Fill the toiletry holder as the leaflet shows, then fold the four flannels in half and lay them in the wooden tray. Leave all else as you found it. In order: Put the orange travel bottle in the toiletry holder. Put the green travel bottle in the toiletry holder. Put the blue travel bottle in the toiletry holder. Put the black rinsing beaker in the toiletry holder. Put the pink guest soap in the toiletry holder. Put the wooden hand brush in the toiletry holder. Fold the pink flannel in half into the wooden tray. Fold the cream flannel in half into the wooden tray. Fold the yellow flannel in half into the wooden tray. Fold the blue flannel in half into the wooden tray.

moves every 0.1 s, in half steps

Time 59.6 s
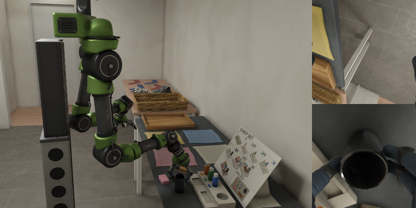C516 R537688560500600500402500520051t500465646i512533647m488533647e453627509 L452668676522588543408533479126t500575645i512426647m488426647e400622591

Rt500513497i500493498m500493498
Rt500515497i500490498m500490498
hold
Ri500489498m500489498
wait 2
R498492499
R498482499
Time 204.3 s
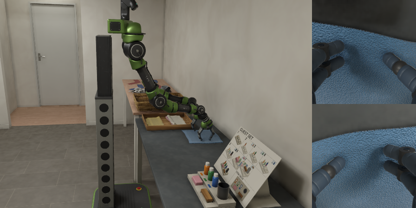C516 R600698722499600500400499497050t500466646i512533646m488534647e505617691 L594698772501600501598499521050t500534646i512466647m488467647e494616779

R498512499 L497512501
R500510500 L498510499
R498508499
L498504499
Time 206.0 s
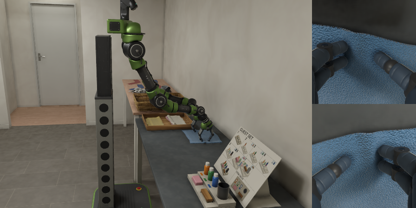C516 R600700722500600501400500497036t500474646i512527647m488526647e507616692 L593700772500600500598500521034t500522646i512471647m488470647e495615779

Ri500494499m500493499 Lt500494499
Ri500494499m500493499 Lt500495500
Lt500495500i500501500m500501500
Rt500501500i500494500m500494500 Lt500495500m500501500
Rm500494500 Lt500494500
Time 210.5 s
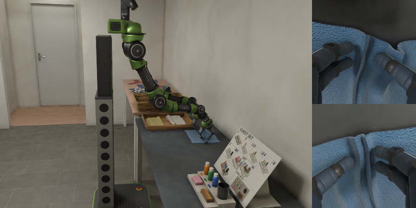C516 R600697722499600500400499497026t500478645i512520646m488521646e505617691 L594697772501600501598499521028t500523645i512478646m488479646e494616779

R497472501t500485500i500516500m500515500 L496474500t500514500i500486500m500485500
R497478501i500512500 L498478499t500511500
R498486499t500494500 L500484500m500494500
R498492499
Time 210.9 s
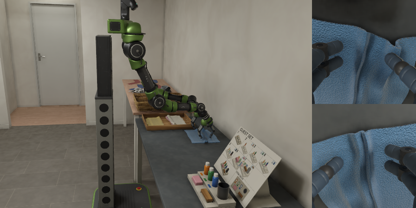C516 R600694722499600500400500497054t500463645i512535647m488535646e504618691 L593693772501600501598499521055t500537645i512465647m488464646e492617779

hold
Ri500501500
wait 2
R498504499t500507500i500493500m500494500 L498504499t500493500i500507500m500507500
R500508500t500512500i500488500m500488500 L498508499t500488500i500512500m500512500
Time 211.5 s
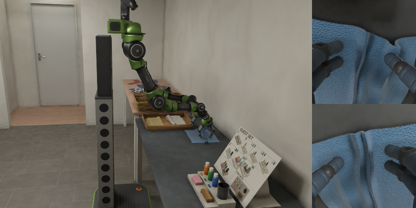C516 R600694722499600500400499497049t500467646i512533647m488533646e504618691 L593694772501600501598499521049t500534645i512467647m488467647e492617779

R500510500t500512500i500488500m500488500 L498510499t500488500i500512500m500512500
R499510502t500505500i500496500m500496500 L498512499t500495500i500504500m500504500
R497512501t500507498i500495499m500496499 L497512501t500494499i500505499m500505499
R497512501t500504500i500497500m500497500 L497512501t500497500i500503500m500503500
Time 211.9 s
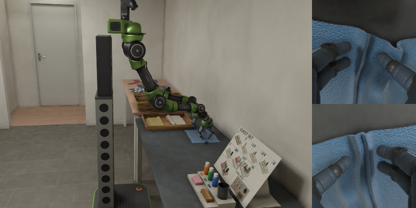C516 R600696722499600500400499497030t500477645i512524646m488524646e505617691 L594696772501600501598499521030t500524645i512476646m488476646e493616779

R498512499t500505498i500496499m500496499 L499512502t500495499i500504499m500504499
R498512499t500512496i500491497m500491497 L499512502t500488496i500510497m500510497
R498512499t500501500i500499500m500499500 L497512501t500499500i500501500m500501500
R500512500t500506499i500495499m500495499 L498512499t500494498i500505499m500505499
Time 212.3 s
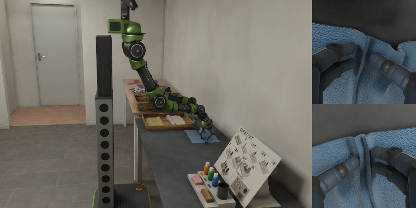C516 R600698722499600500400499497018t500484643i512518645m488519645e505617691 L594698772501600501598499521018t500517644i512482645m488482645e494616779

R497512501t500494503i500502502m500502502 L498512499t500505502i500496502m500496502
R497510501 L498510499t500504502i500498501m500498501
R497506501 L497506501
hold
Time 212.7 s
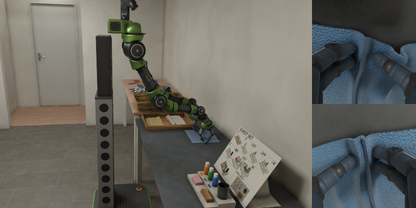C516 R600700722499600500400499497023t500480646i512519646m488520646e506616691 L594700772501600501598499521023t500521645i512481646m488480646e495616779

Ri500501500
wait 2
Rt500505500i500496500m500496500 Lt500495500i500504500m500504500
hold
Rt500505500i500496500m500495500 Lt500495500
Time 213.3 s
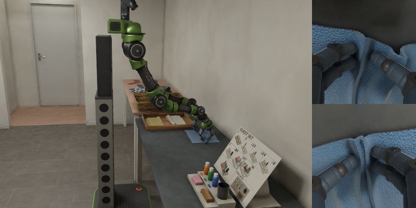C516 R600700722499600500400499497017t500483646i512517646m488517646e506616692 L594700772501600501598499521017t500517646i512483646m488483646e495616779

Rt500506500i500495500m500495500 Lt500495500i500504500m500504500
Rt500506500i500495500m500495500 Lt500495500i500504500m500504500
Rt500506500i500495500m500495500 Lt500495500i500504501
Rt500506500i500495500m500495500 Lt500495500i500504500m500504500
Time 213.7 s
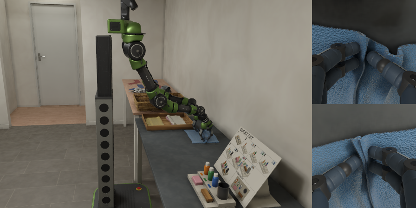C516 R600700722499600500400499497008t500488646i512513647m488513647e506616691 L594700772501600501598499521008t500512646i512487647m488487646e495616779

R498500499t500507500i500494500m500494500 Lt500495500i500505500m500504500
Rt500508499i500494500m500494500 Lt500494500i500506500m500504501
Rt500503498i500492499m500493499 Lt500494499m500505500
Rt500505498i500496499m500496499 Lt500493499i500507499m500506500
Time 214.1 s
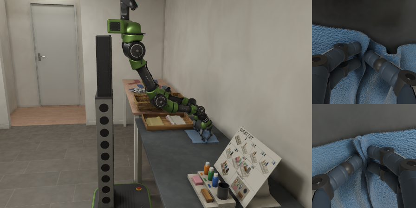C516 R600700722500600500400500497005t500489648i512511648m488511648e506616692 L594700772501600501598499521003t500509647i512489648m488489647e495616779

Rt500514494i500490496m500490496 Lt500498499i500508499m500507499
Rt500522490i500485493m500485493 Li500504499m500508499
Rt500526485i500480490m500481490 Lt500492497i500507497m500506498
Rt500525486m500481491 Lt500483492i500513494m500511494
Lt500476487i500518491m500517491
Lt500475486i500520490m500519490
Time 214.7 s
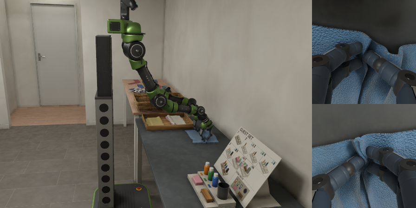C516 R600700722499600500400499497000t500492646i512510647m488509647e506616692 L593700772500600501598499521000t500508647i512491648m488491648e495616779

L500500500
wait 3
R498492499 L498492499
R498484499 L498484499
R498474499 L498474499
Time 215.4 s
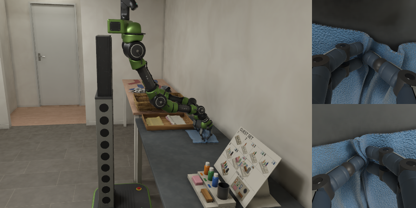C516 R600699722499600500400499497000t500492646i512510647m488509647e506617691 L594699772501600501598499521000t500508646i512491648m488491647e495616779

R498468499 L497468501
R498464499 L497464501
R498464499 L496464500
R498464499 L497464501
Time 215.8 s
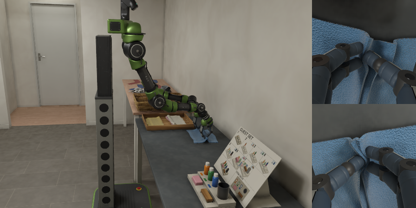C516 R600693722500600501400500497000t500492646i512510647m488509647e504618691 L594693772501600501598499521000t500508646i512491647m488491647e493617779

R498464499 L498464499
R500460500 L498460499
R500454500 L498456499
R500444500 L497446501
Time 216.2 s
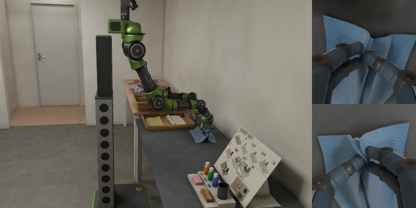C516 R600687722499600500400499497000t500492646i512510647m488509647e503618690 L594686772501600501598499521000t500508646i512491647m488491647e491617779

R497436501 L497436501
R496430500 L496430500
R494428499 L496428500
R489430498 L488430500
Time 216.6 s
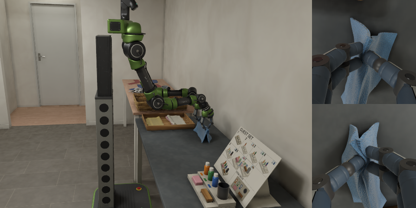C516 R600675722500600500400500497000t500492646i512510647m488509647e502619690 L593675772501600501598499521000t500508646i512491647m488491647e490618780

R484434500 L484434500
R477442500 L477440500
R471446501 L469446500
R467450501 L465452500
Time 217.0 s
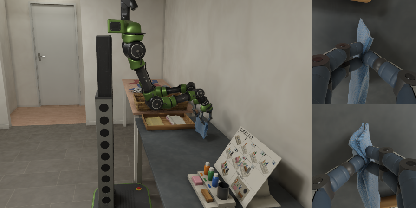C516 R596665722500600501400500497000t500492646i512510647m488509647e499620689 L590665772501600501598499521000t500508646i512491647m488491647e487619780

R462452500 L462454500
R461456499 L461456499
R461456499 L461456499
R462456500 L461456499
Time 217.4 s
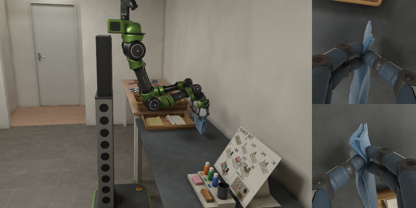C516 R590658722500600500400500497000t500492646i512510647m488509647e495621688 L583658772501600501598499521000t500508646i512491647m488491647e483621780

R465458500 L462460500
R469464500 L469466500
R477474500 L477474500
hold
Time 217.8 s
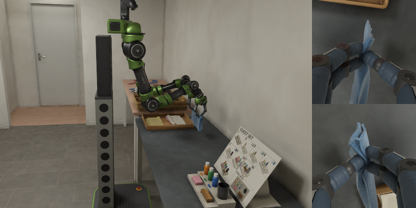C516 R586653723500600500400500497000t500492646i512510647m488509647e493622688 L579653772501600501598499521000t500508646i512491647m488491647e479622780

hold
hold
R498498499
hold
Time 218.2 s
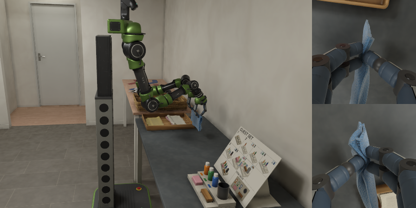C516 R585652723499600500400499497000t500492646i512510647m488509647e493622688 L578652772501600501598499521000t500508646i512491647m488491647e479622780

L497498501
hold
hold
hold
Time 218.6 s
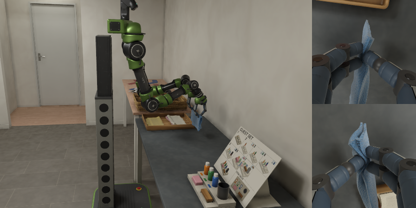C516 R585652722499600500400499497000t500492646i512510647m488509647e493622688 L578652772501600501598499521000t500508646i512491647m488491647e479622780

hold
hold
hold
hold
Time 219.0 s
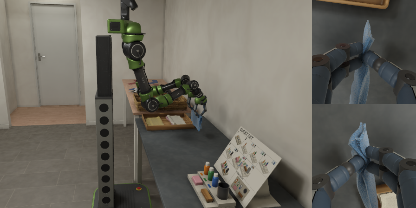C516 R585652722499600500400499497000t500492646i512510647m488509647e493622688 L578652772501600501598499521000t500508646i512491647m488491647e479622780

hold
hold
hold
hold
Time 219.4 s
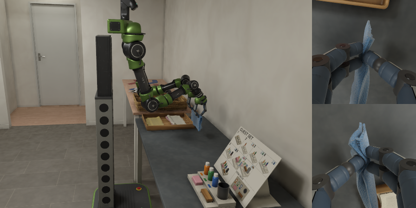C516 R585652722499600500400499497000t500492646i512510647m488509647e493622688 L578652772501600501598499521000t500508646i512491647m488491647e479622780

hold
hold
hold
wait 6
B498502500
